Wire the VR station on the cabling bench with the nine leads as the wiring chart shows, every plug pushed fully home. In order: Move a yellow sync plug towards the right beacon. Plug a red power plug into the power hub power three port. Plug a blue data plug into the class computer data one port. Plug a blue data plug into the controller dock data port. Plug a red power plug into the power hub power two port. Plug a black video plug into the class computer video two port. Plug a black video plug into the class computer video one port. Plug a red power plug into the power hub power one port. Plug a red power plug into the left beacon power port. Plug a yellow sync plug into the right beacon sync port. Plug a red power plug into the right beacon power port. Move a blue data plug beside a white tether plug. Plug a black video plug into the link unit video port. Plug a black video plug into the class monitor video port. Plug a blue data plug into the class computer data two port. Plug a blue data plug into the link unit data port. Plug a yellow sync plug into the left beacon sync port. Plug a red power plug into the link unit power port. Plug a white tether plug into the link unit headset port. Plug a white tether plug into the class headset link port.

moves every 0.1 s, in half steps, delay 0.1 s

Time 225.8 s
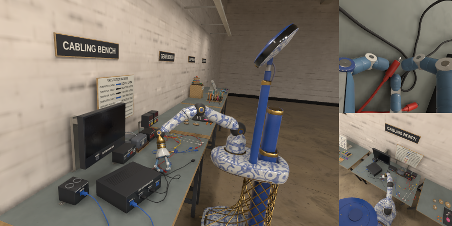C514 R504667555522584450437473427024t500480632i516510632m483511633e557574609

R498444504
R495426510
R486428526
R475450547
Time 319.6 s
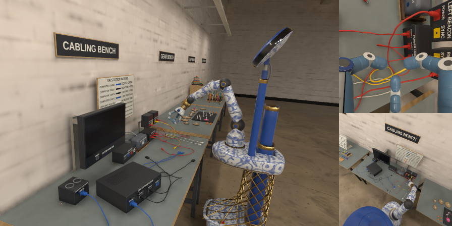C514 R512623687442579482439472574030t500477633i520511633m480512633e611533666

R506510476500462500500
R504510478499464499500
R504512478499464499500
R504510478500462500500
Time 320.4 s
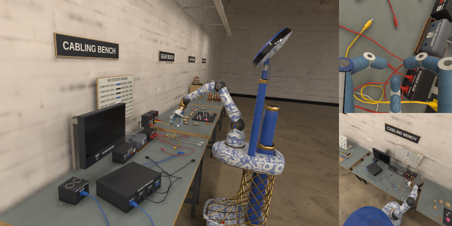C514 R514628676461580454408472529030t500477633i520511633m480512633e604539674

R503510476500464500500
R503510476500462500500
R503510476501462499500
R504510475501464499500
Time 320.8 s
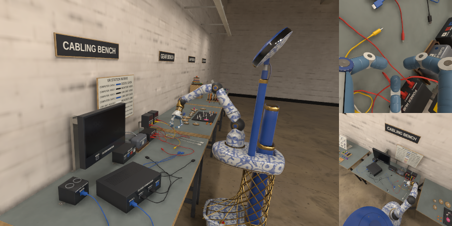C514 R516630671476580445404472501030t500477633i520511633m480512633e598543677

R504510475500464500500
R504510475500462500500
R503512476500462500500
R503512476501464499500
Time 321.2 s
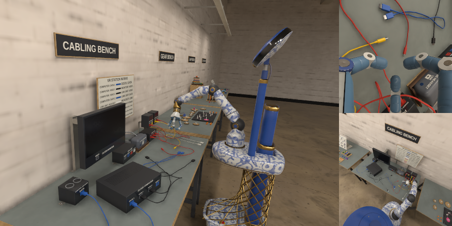C514 R517632665492581442408472474030t500477633i520511633m480512633e593548678

R504510475501464499500
R503508473500464500500
R503510473500464500500
R504510475500462500500
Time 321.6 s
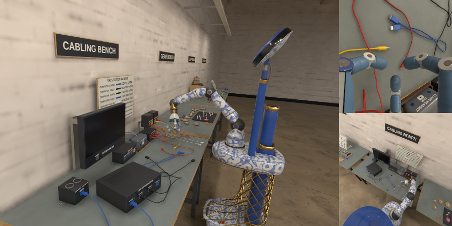C514 R519635659511581442420472446030t500477633i520511633m480512633e585554677

R504510475500462500500
R503510473501464501500
R503510473501464501500
R504510475500462500500
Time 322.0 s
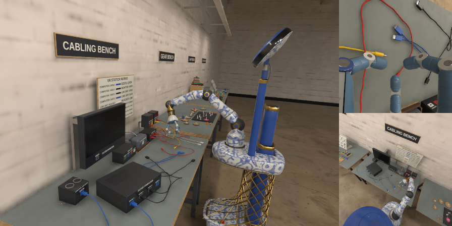C514 R520637654524581447436472428030t500477633i520511633m480512633e580558675

R503510473500462500500
R504510472501464501500
R506510473503464500500
R504510472500462500500
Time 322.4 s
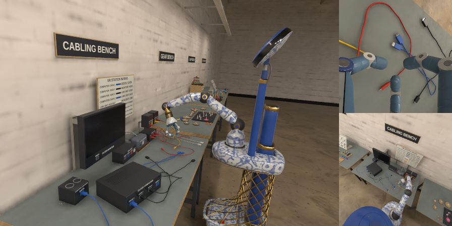C514 R521639648537582456459472413030t500477633i520511633m480512633e575563671

R504512472500462500500
R504510472501464501500
R504508472501464501500
R506510473500462500500
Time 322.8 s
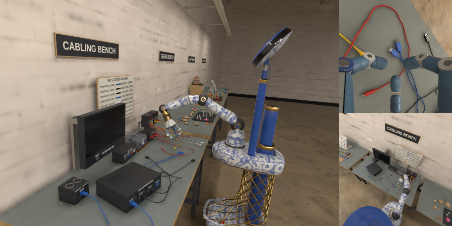C514 R522642643548582469486473405030t500477633i520511633m480512633e571567665

R506510473500462500500
R504510472500464500500
R504508472501464501500
R506510473501462501500
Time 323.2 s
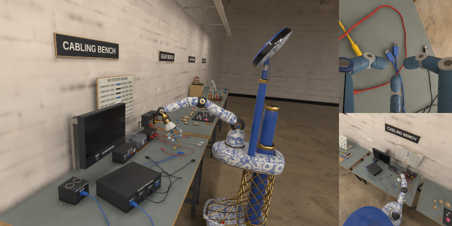C514 R524644637554582484514472405030t500477633i520511633m480512633e568570658

R506510473500462500500
R506510473499464501500
R504510472499464501500
R507508472500462500500
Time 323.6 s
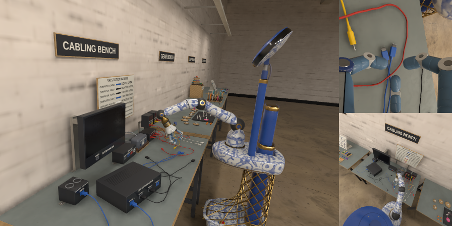C514 R525646632556583500540472413030t500477633i520511633m480512633e566572651

R507510472501462501500
R506510473500464503500
R506510473499464501500
R507512475500464500500
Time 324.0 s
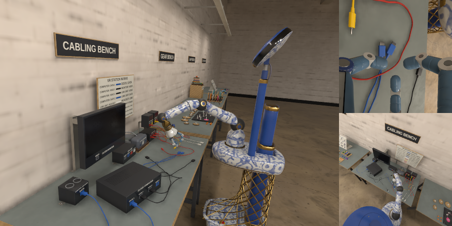C514 R526649626553583517566473430030t500477633i520511633m480512633e566572643

R508514476500462500500
R510516478499462501500
R508518485499468501500
R506516492501474501500
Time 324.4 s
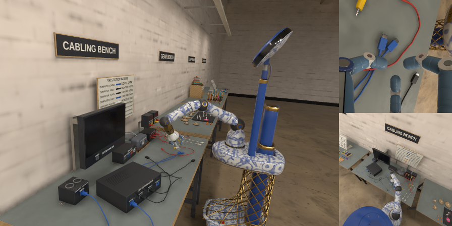C514 R528652621546584530583472451030t500477633i520511633m480512633e567572638

R504508499501484501500
hold
hold
R500500500
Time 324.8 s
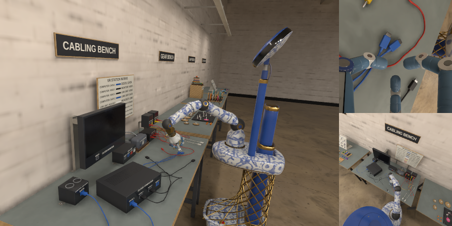C514 R529654621542584535587473460030t500477633i520511633m480512633e567571637

R500502500
R501508501500496500500
R503512503500492500500
R504508502
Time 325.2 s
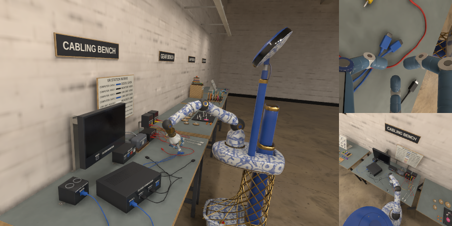C514 R529655621541584536588473461030t500477633i520511633m480512633e567571637

hold
R500500500
hold
R501500501
R511504512
R522510521500502500500
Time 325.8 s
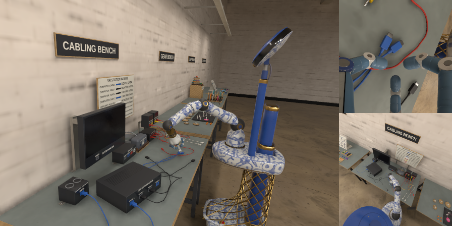C514 R529656621541584536589473463030t500477633i520511633m480512633e567571637

R531514531500504500500
R538516539500506500500
R540518542499506499500e517470525
R538520539499504499500
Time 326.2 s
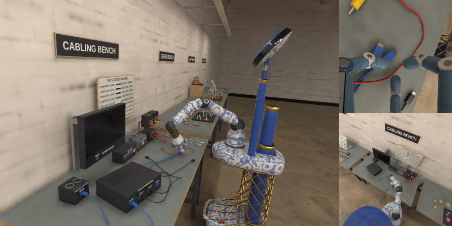C514 R535659627542584536588473460030t500477633i520511633m480512633e570566643

R531522531500504500500
R523526522500504500500
R511524512
R501520501
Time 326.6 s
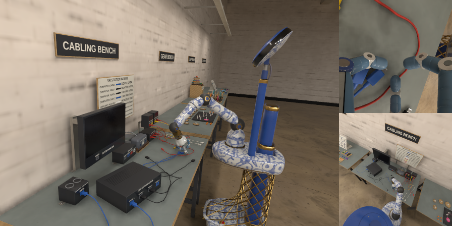C514 R542664634543584534586473458030t500477633i520511633m480512633e571562646

R490512492
R482504486
R478500485
R481500485
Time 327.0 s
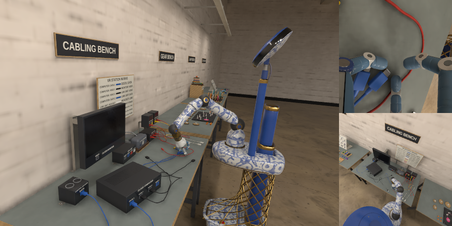C514 R541667633543584534586472458030t500477633i520511633m481512632e570565645

R489500491m499499500
hold
Rm499498500
hold
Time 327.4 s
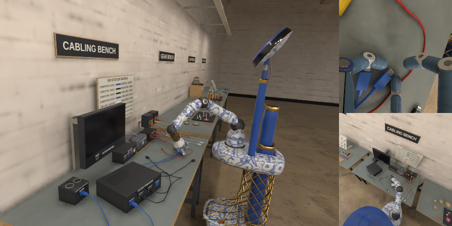C514 R538667631543584534586472458030t500477633i520511633m481512632e568567644

hold
hold
Rt500505500i496498500m504497500
hold
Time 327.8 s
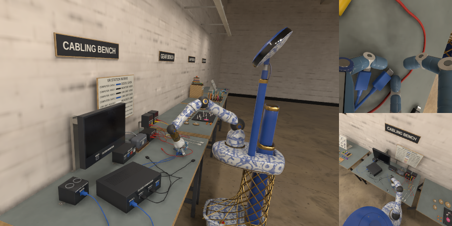C514 R538667631543584534586472458029t500477633i520511633m481511632e569567644

Rt500505500i496498500m504497500
Rt500504500i496498500m504497500
Rt500504500i496498500m504497500
Rt500504500i496498500m504497500
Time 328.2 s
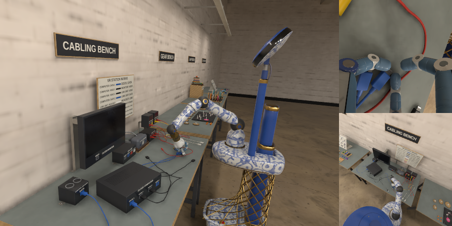C514 R538667631543584534586472458017t500484633i515508633m486508633e568567644

Rt500504500i496497500m504497500
Rt500505500i496497500m504498500
Rt500505500i495497500m505498500
Rt500505500i495498500m505498500
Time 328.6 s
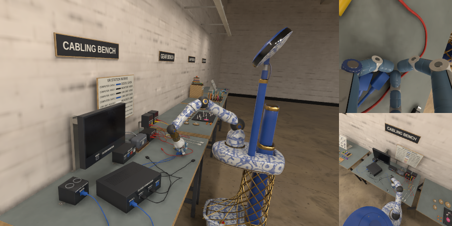C514 R538667631543584534586473458006t500489633i510505633m490506633e568567644

Rt500505500i495498500m505497500
Rt500505500i495497500m505497500
Rt500506499i495497499m505497499
Rt500507498i494496498m506496498
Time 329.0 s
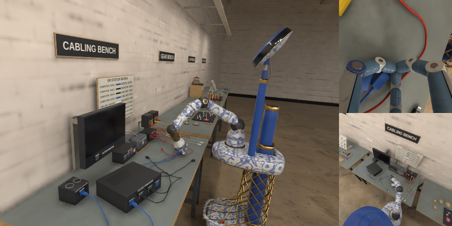C514 R538667631543584534586473458000t500493635i507504635m494504635e568567644

Rt500504497i496497497m504497497
R500498500t500503497
R504488507500498500500t500502497i497498497m503497497
R510474520500494500500t500503497i496497497m504497497
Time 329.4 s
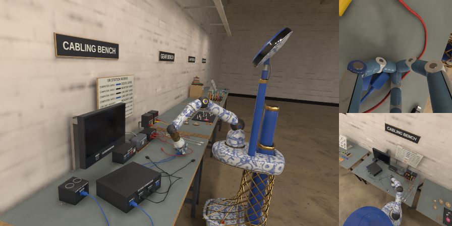C514 R538666632543584534587473458000t500493635i507504635m494504635e569566644

R517474533500492500500t500504497i495497496m504497496
R520486541500490500500m505497496
R522494545500488500500
R523496547500488500500
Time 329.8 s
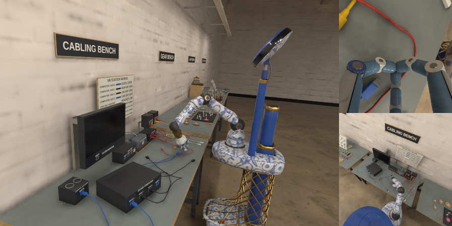C514 R542663639540584536589473464000t500493635i507504635m494504635e572561647

R523496547500488500500
R523498547500488500500
R523498547500488500500
R523498547501488499500
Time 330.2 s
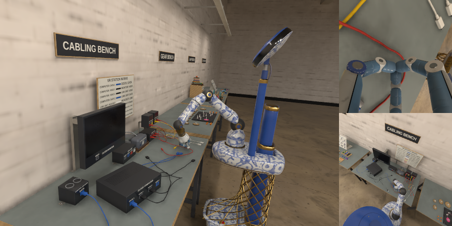C514 R547662650537584540592473472000t500493635i507504635m494504635e577555652

R523500547501488499500
R523500547500488500500
R524500548500488500500t500504497
R523500547500488500500
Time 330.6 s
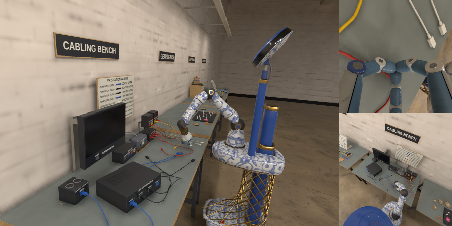C514 R552662662532584544595473482000t500493635i507504635m494504635e583550657

R520500544500488500500
R519502539500490500500
R518504535500490500500
R517504533501490499500
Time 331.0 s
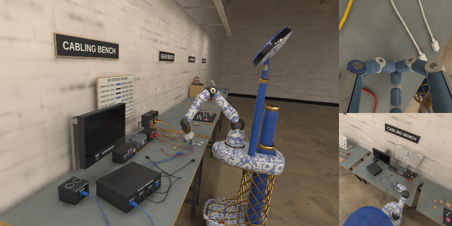C514 R556663671529584546596473490000t500493635i507504635m494504635e586547660

R515510529501492499500
R509520519500494500500
R505522509500494500500i495498496
hold
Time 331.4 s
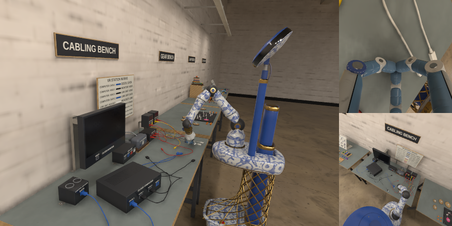C514 R558666675527584548596472495000t500493635i507504635m494504635e587547661

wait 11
Rt500503497
hold
hold
Rt500504497i494497496m505497496
Rt500503497i495498496m504498496
Rt500497498i500501497m499501497
Rt500488500i509506498m490506498
Rt500484500i513508499m486508499
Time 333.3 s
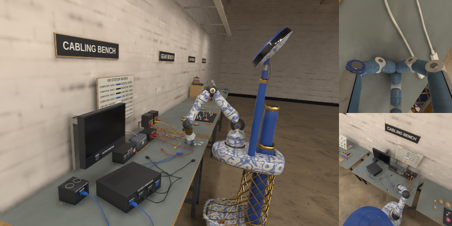C514 R558667675526584548596472496000t500492633i507504634m493505633e586547661

hold
Rt500494499
Rm498501500
hold
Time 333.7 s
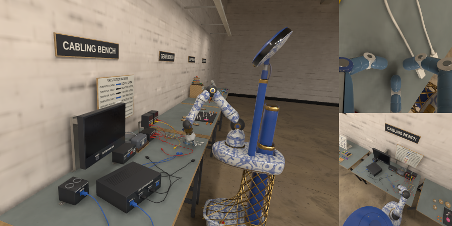C514 R558667675526584548596472496030t500477633i519511633m481512632e586547661

Rt500501500m500499500
R500498500
R499490499
R496466496500502500500
R492444485500506500500
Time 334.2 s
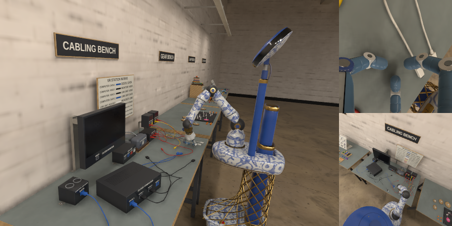C514 R558665675526584548596472496030t500478632i520512633m480511632e586547661

R479434462500510500500
R465436440500514500500
R455452422500516500500
R449470414500516500500
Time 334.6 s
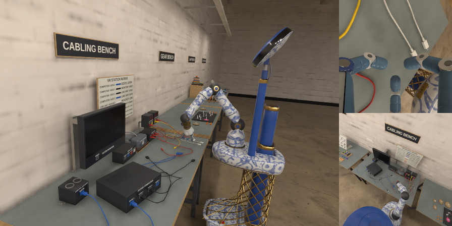C514 R553651665529584545596473488030t500478632i520512633m480511632e591543658

R447486408501514499500
R446496406501514499500
R447500408500516500500
R447502408499516501500
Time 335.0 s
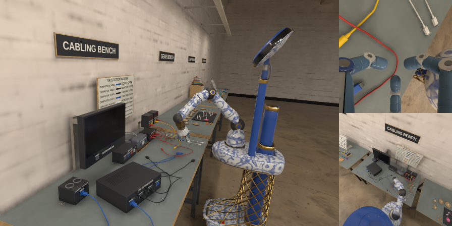C514 R541648645535584543593473477030t500478632i520512633m480511632e582550651

R448506407499514501500
R450510411500514500500
R456518421500512500500
R469526442500510500500
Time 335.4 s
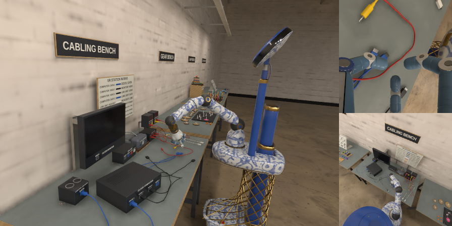C514 R530649625539584538590473467030t500478632i520512633m480511632e572563640

R487532471499506501500
R499532496499504501500
R503518503
hold
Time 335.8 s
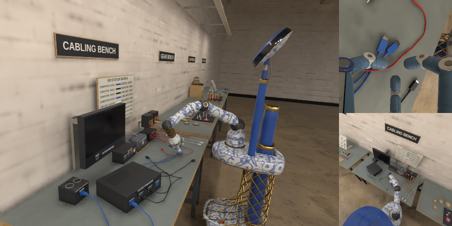C514 R528656619541584536589472463030t500478632i520512633m480511632e567572635

hold
hold
hold
R500488500500506500500
R501478501500514500500
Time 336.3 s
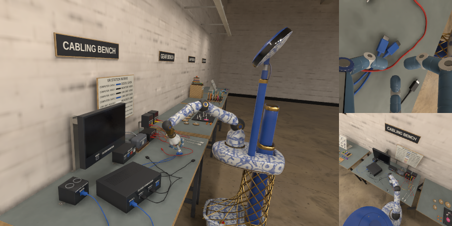C514 R528656619541584536589473463030t500478632i520512633m480511632e567572636

R501482504500526500500
R500488506500534500500
R501490507500536500500
R504490507500538500500
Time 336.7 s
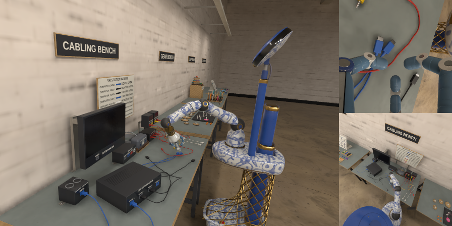C514 R528652620546584528581473447030t500478632i520512633m480511632e567571638

R504490507500538500500
R504492507499538499500
R505492509499538499500
R507494510500538500500
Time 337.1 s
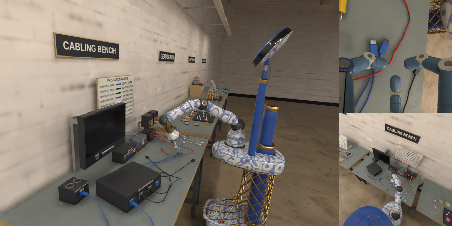C514 R529650621553584514562473427030t500478632i520512633m480511632e567570643

R505494512500536500500
R505494512500536500500
R507496510500538500500
R507498510500538500500
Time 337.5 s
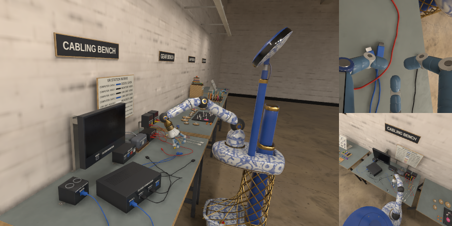C514 R530649623554584499539473412030t500478632i520512633m480511632e569567648

R505498512499536499500
R506498513499538499500
R506498513499538501500
R508498512499536501500
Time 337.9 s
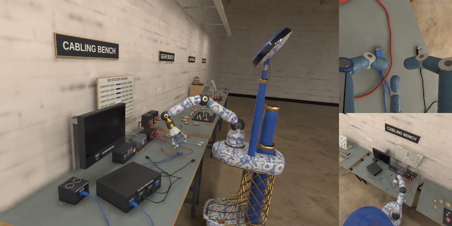C514 R532649625551584481509473404030t500478632i520512633m480511632e572562656

R508498512500536500500
R508498512500538500500
R508498512500538500500
R508498512500536500500
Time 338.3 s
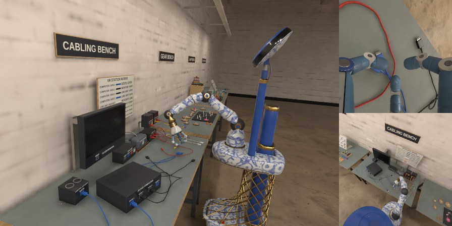C514 R533649627545584469485473405030t500478632i520512633m480511632e576558660

R508500512500536500500
R509500510500538500500
R508498509500538500500
R507498510500538500500
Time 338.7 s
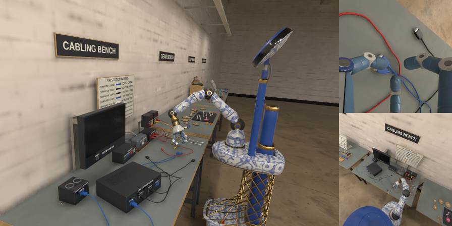C514 R535649629534584458458473413030t500478632i520512633m480511632e582552664

R508500512500536500500
R509500510500536500500
R509500510499538501500
R509502510499538501500
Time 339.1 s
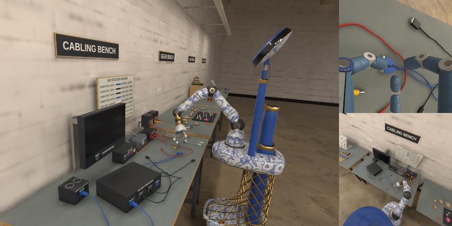C514 R536649630521584450436473428030t500478632i520512633m480511632e588547666

R509502510500536500500
R508500509500536500500
R508500509500538500500
R508502509500538500500
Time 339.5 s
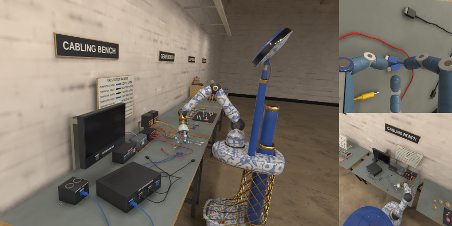C514 R537649633505584446418473450030t500478632i520512633m480511632e595542667

R507504507500536500500
R508506506500536500500
R508508506500536500500
R505508506500538500500
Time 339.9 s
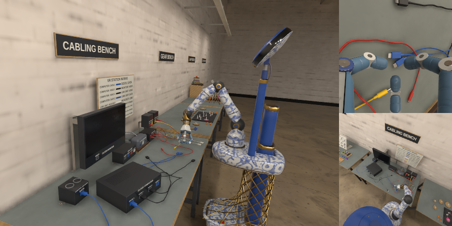C514 R538650634490584446407473475030t500478632i520512633m480511632e601538666

R503510503500538500500
R503510500500536500500
R501510499501536501500
R500508497501536501500e513492488
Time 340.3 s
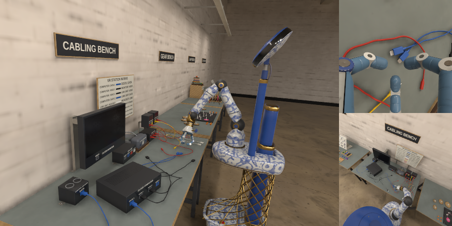C514 R539652635475584451404473503030t500478632i520512633m480511632e605536665

R500508497500534500500
R499508496500528500500
R499510496500520500500
R497510497500512500500
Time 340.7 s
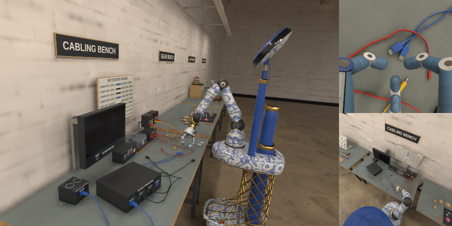C514 R538654635464584459407473527030t500478632i520512633m480511632e607534664

R499508499
hold
hold
hold
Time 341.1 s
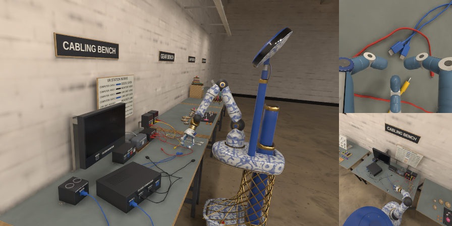C514 R538656634462584461409473531030t500478632i520512633m480511632e606535665

R492506491500502500500t500501499i498499499m502499499
R484516479t500505497i493495496m507496496
R476522470500504500500t500502499i498498499m502499499
R475526466t500505498i493496496m507496496
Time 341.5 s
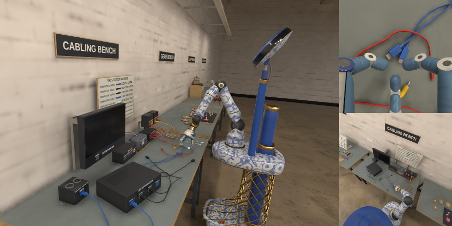C514 R535659631461584462409473533022t500480631i516509631m484509630e603536666

R479530471500504500500t500498502i502502502m498501502e461528516
R485530481e465522497
R493526493i504502503e474512480
R497518497500502503500e483506478
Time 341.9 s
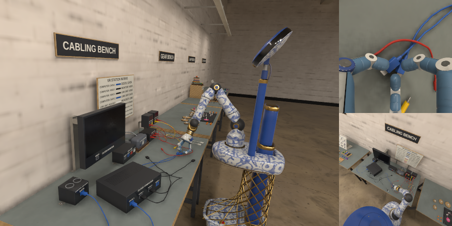C514 R532665626461584463410474535024t500479632i517510632m483509631e595542668

R499508501m499501501e492502485
hold
hold
Rt500503500i498499500m502499500
